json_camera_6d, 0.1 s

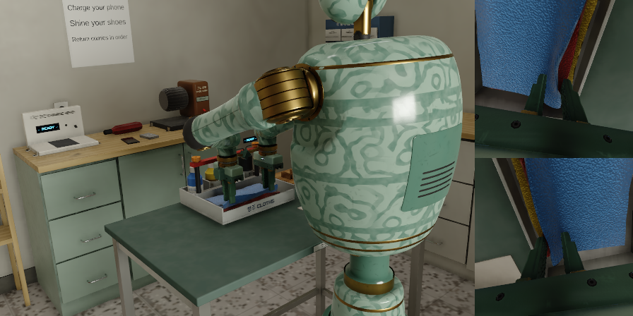R 112 100 1608, 4 96 26, -58 -19 79, 22. L -27 136 1514, 4 96 28, 58 20 -79, 22. Base. Camera 610, -5 -96 -27
{"right": {"position": [0.112, 0.100, 1.608], "rotation": [-0.812, 0.186, -0.553, -0.582, -0.186, 0.792], "gripper": 0.022}, "left": {"position": [-0.027, 0.136, 1.514], "rotation": [0.813, -0.197, 0.547, 0.580, 0.203, -0.789], "gripper": 0.022}, "base": [0.000, 0.000, 0.000]}

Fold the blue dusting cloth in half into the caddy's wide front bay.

{"right": {"position": [0.113, 0.095, 1.605], "rotation": [-0.812, 0.186, -0.553, -0.582, -0.183, 0.792], "gripper": 0.022}, "left": {"position": [-0.025, 0.132, 1.509], "rotation": [0.813, -0.197, 0.547, 0.580, 0.203, -0.789], "gripper": 0.022}, "base": [0.000, 0.000, 0.000]}
